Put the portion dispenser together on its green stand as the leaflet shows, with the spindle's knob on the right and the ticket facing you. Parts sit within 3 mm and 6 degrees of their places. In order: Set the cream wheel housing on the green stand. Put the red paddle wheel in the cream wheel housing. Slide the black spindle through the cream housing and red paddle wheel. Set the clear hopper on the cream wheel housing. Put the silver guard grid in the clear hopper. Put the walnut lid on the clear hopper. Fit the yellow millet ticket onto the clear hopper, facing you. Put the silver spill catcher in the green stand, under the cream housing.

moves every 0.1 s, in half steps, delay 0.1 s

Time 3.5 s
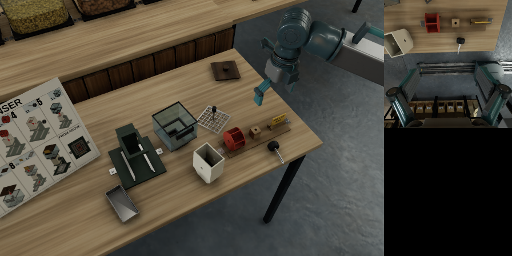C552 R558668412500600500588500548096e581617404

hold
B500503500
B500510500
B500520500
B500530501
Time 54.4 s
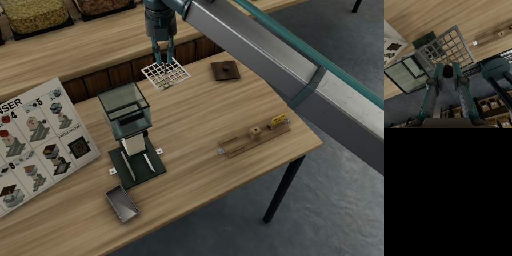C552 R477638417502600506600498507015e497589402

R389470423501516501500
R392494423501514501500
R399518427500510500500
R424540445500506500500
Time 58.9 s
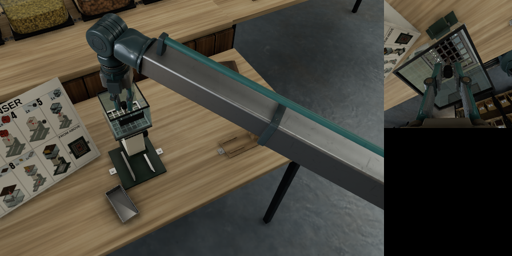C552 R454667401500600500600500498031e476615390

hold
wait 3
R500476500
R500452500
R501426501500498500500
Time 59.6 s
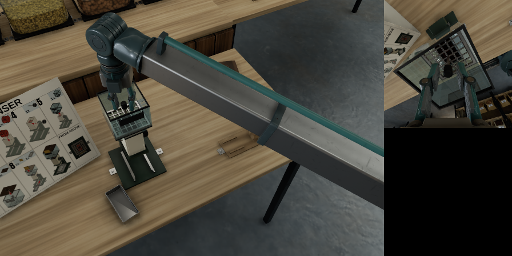C552 R454664401500600500600500498031e476612390

R505416506
R519418523500494500500
R535428546501490501524
R558456574504486502500
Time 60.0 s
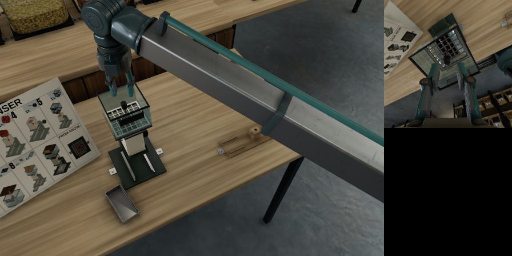C552 R456650404500600501600500501031e478600393

R572484594504484502500
R581510608504484502500
R583526609504484502500
R583538609506482500500
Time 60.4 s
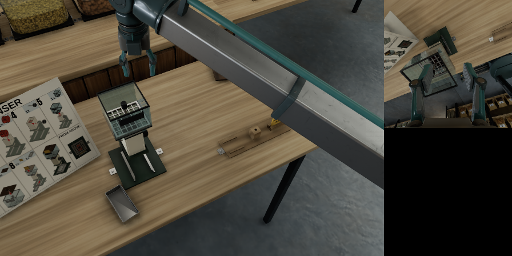C552 R468650420498600503600501510055e490599406

R581546608507482502500
R580552606507480502500
R580556606507480502500
R578558605506480500500
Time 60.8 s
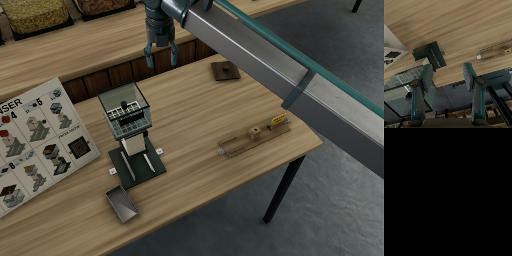C552 R482658438497600506598502521055e503607420

R577560603506482503500
R576562602506482503500
R577564600506482503500
R577566600507480502500
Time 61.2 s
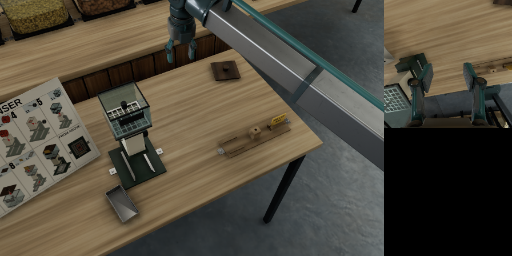C552 R494668455495600509595502531055e515616433

R576568599507480502500
R574570600507480502500
R573572599506480500500
R572572597506482500500
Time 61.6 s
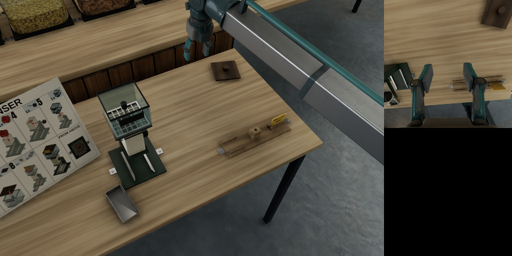C552 R506679471493599511591502542055e528627447

R573574596506482500500
R572576597506482503500
R570578596506482503500
R569582594506482503500
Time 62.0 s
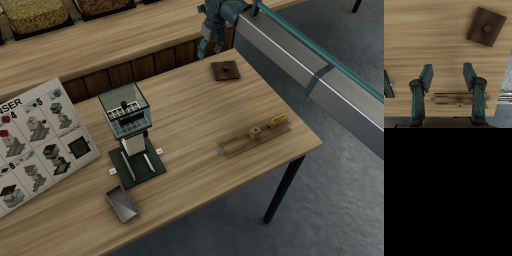C552 R518692487491599513586501551055e539638460

R568584593507482502500
R566588589506482500500
R565590590506484500500
R559594584504486502500
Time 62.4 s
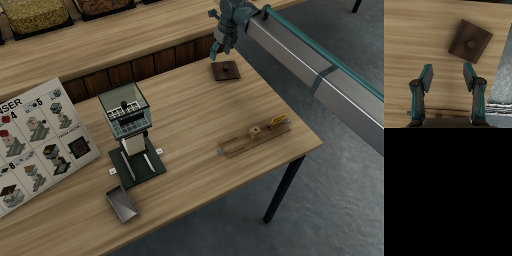C552 R529706502488598515580500560055e550651473

R554596578504488502500
R540594561
R525584542
R512558522
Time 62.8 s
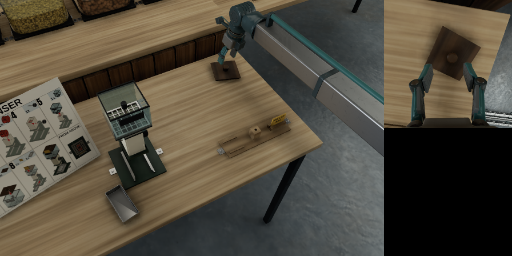C552 R536721513487598516577500564055e557665483

hold
hold
R500502500
hold
hold
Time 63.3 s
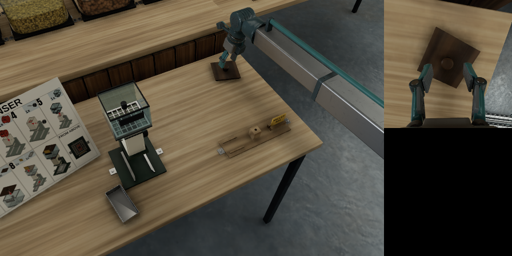C552 R537725514487598516577500564055e558668484

R497512500500500500485
R497526500
R496538501
R497540503
R497532503
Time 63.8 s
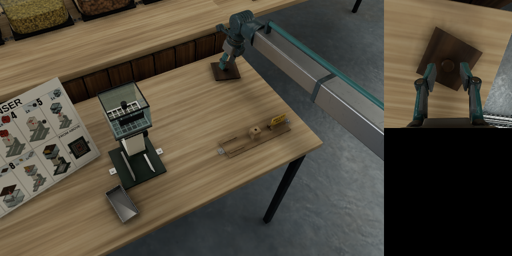C552 R537729514487598516577500564040e557673484

R499524501
hold
R500508500
hold
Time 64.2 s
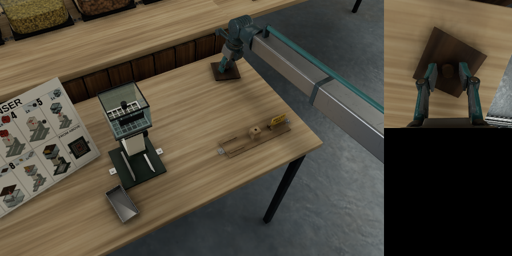C552 R536733514487598516577500564040e557675484

R500502500500500500460
hold
hold
hold
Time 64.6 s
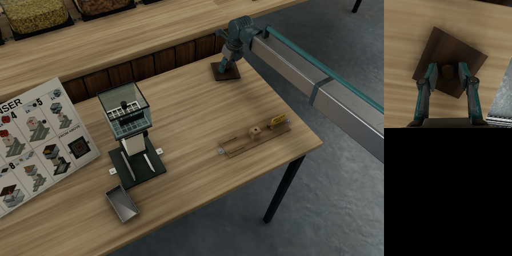C552 R536733514487598516577500564030e557676484

hold
hold
hold
hold
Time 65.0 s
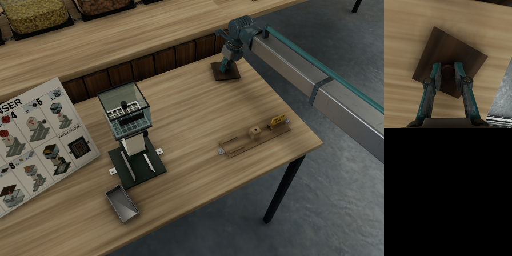C552 R536733514487598516577500564024e557676484

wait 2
R499474499
R496446496500498500500
R488414484500496500500
R477396467500494500500
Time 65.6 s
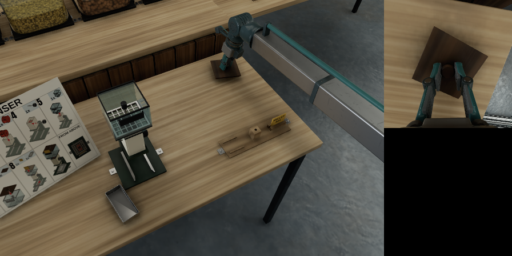C552 R536727514487598516577500564024e556670483

R465386451500494500500
R455388438501492499500
R447390426501492499500
R443398422501492499500
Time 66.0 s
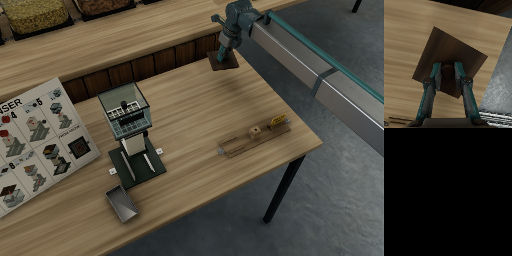C552 R529708504487598516574499567024e551653475

R441402419501492499500
R438406416501492501500
R437410411501492501500
R435412410500492500500
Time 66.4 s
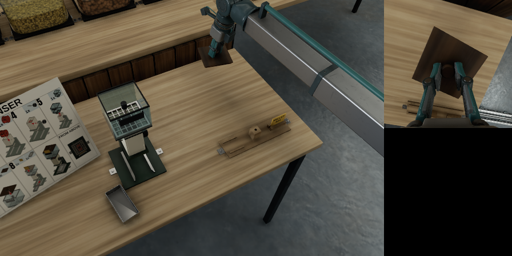C552 R519692491486598516571499571024e543639462

R434414409501492499500
R432416407501492499500
R431418406501492499500
R433420404500490500500
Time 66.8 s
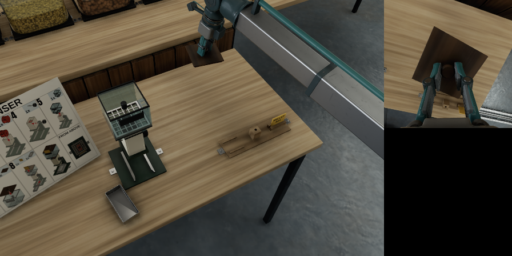C552 R508678476486598517568497574024e533627448

R431422403500490500500
R431426403500490500500
R430426401501492499500
R427430401501492499500
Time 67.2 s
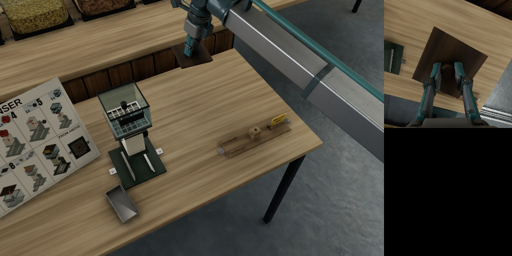C552 R497666460485598516563497577024e523616434

R427430401501492499500
R426434400500492500500
R426436397501492501500
R426438397501492501500
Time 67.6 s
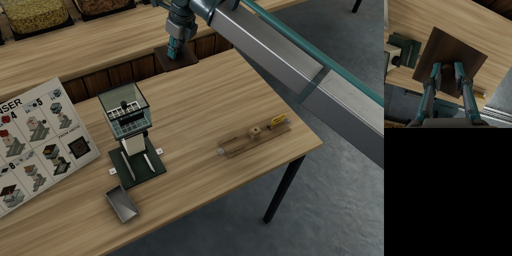C552 R485655443485598516560496580024e512606419

R424442396501490499500
R423444394501490499500
R422450393501492499500
R423456391500492500500
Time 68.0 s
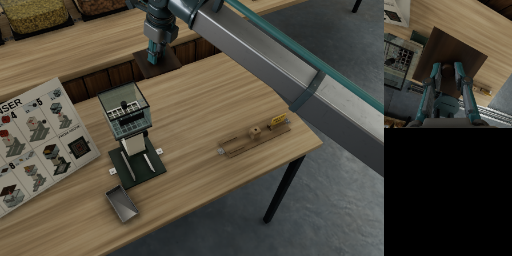C552 R472646426485597517556495583024e501597404

R422464390500492500500
R422478390500492500500
R428504400
R438532416
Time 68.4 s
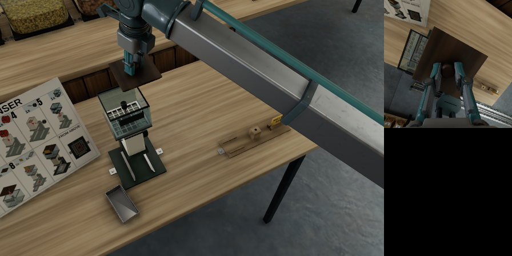C552 R460641408484597516552494585024e490593388

R458552443
R477558469
R492544488
hold
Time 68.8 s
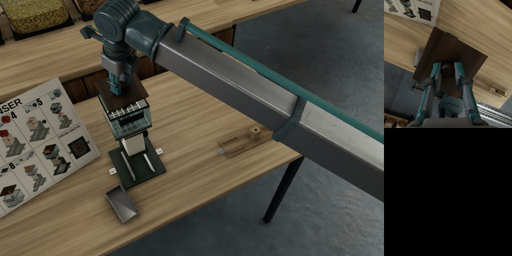C552 R454650401484597516552494585024e485601381

hold
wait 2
R500500500
R500504500
R500508500
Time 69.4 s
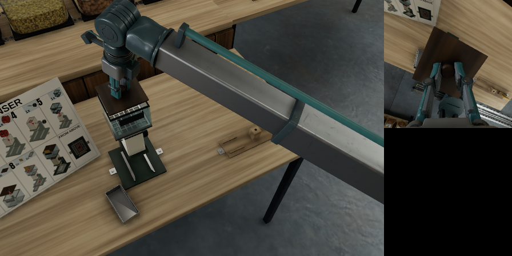C552 R454651401484597516552494585024e485602381

R500512500
R500512500
R500508497
R499504493
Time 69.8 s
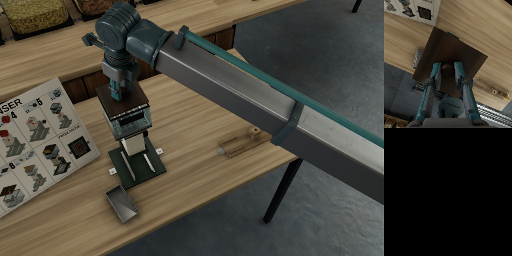C552 R454653401484597516552494585024e485604381

R499504493499500501500
R499508496496500501500
R499512501491500503500
R500514506491500503500
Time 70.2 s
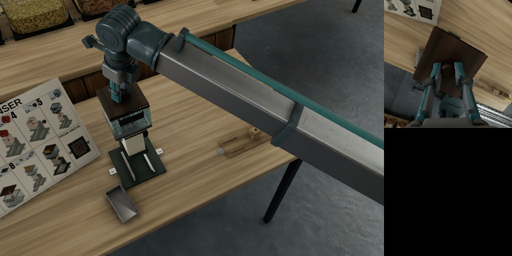C552 R454654400483598514552496585024e485605381

R501512504491500503500
R503508503
R501504501
hold
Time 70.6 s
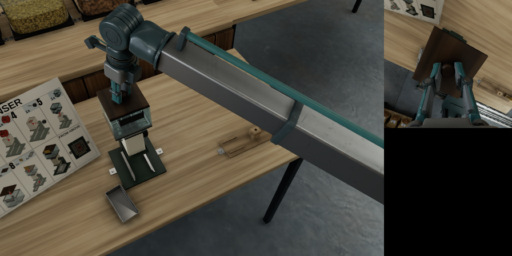C552 R454655400482598511552500585024e486606384

hold
R500502500500500500516
hold
hold
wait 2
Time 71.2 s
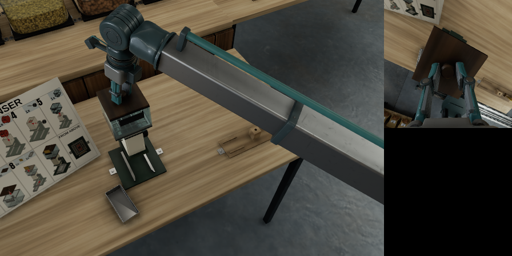C552 R454656401482598511552500585040e486606384

hold
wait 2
R503476500
R507452499500498500490
R528440504499494499500
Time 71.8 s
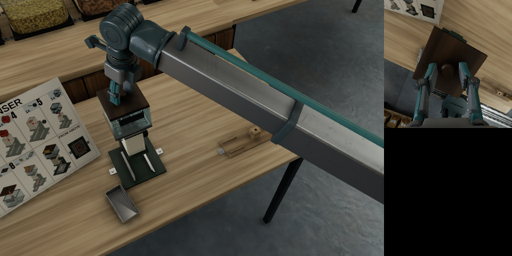C552 R454653401482598511552500586040e486604384

R553448510500488497500
R584474523499482496500
R608504531500476494500
R622526537500474494500
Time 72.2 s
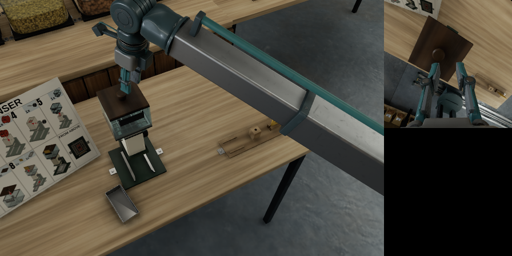C552 R466647403483598509544499590030e496598387

R627542540500472494500
R627550540500472494500
R625556540499470493500
R623558541499470493500
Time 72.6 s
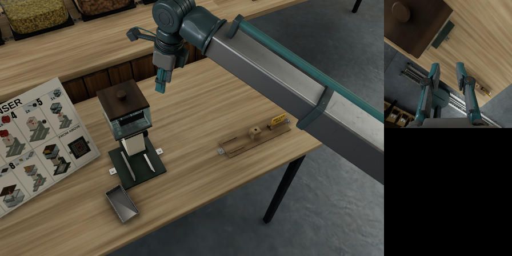C552 R486654410485599507529498596030e515605393

R622560540499470493500
R622562540500470494500
R622564540500468494500
R619566539502468493500
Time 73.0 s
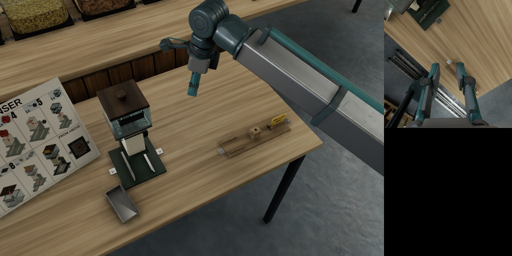C552 R506664416487599504512498599030e533614400

R619568539500468492500
R619568539500468492500
R619568539499468493500
R619570539499468493500
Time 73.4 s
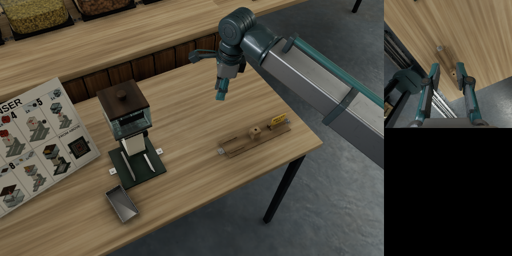C552 R526676423491600502493498600030e549624406

R616572539499470493500
R615572538502470493500
R615574538502470493500
R615574538502470493500
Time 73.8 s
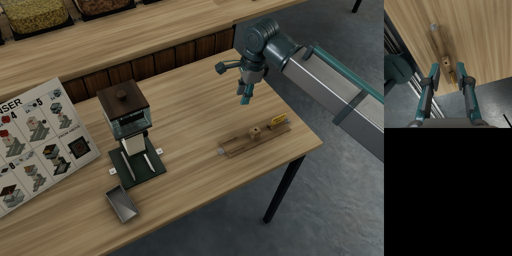C552 R545688429494600500476498597030e565635411

R615576538499470493500
R612578538499472493500
R612580538500474494500
R609584538500476494500
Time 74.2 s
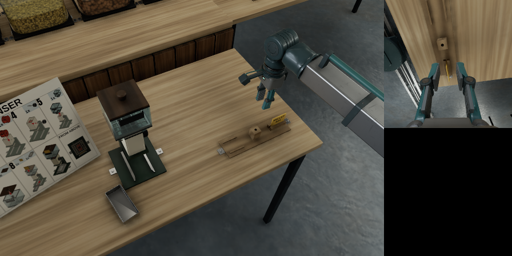C552 R564700436498600499460500592030e580646416

R602586533502480496500
R581582528502486496500
R556574519
R531550510
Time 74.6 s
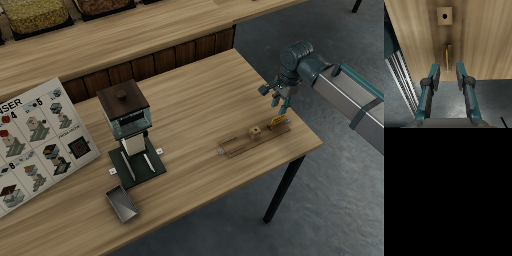C552 R578714441500600500452500588030e592658420

hold
R504510502500500500500
hold
hold
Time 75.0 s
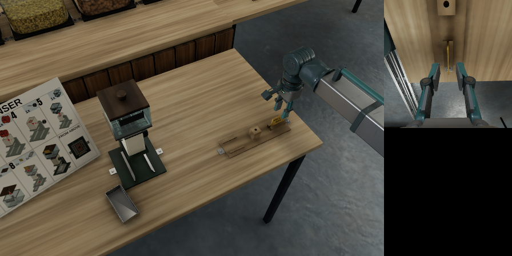C552 R580718441500600500452500588030e593661420

R500500500
R500506500500500500486
R500520500
R500532500501502501500
R500540500
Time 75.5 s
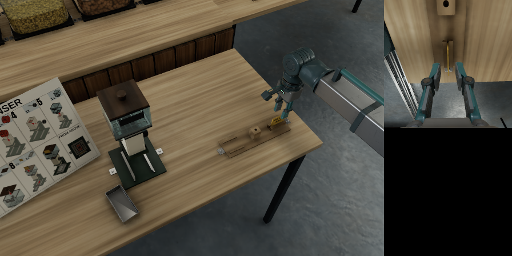C552 R580719441500600500452500588017e593663420

R500538500
R500532500500500500500
R500522500
hold
